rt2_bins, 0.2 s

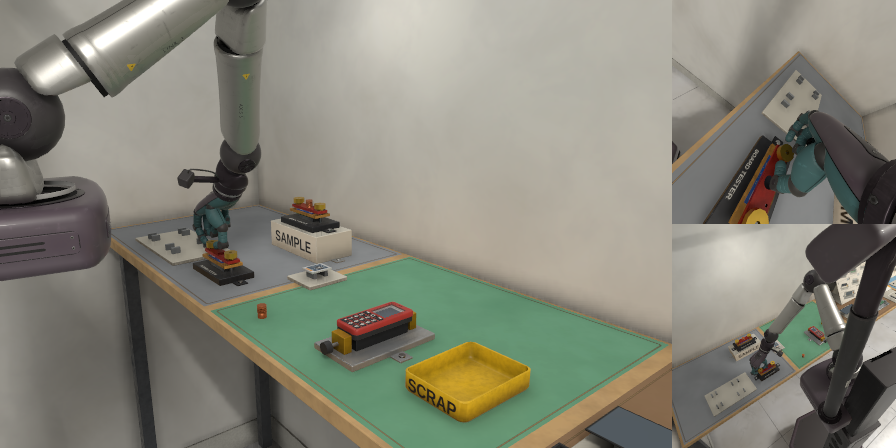R 365 296 43, 1 0 -100, -27 96 -1, 19, tips 17 23 107, 17 71 108, 6 43 74, -10 41 66, -22 39 60. Base. Camera 114 -811 379, 42 87 -25, 90 -44 -1

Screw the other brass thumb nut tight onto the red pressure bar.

0 127 129 128 128 129 211 204 128 128 128 128 128 128 128 128 128 128 128 128 128 128 128 128 128 128
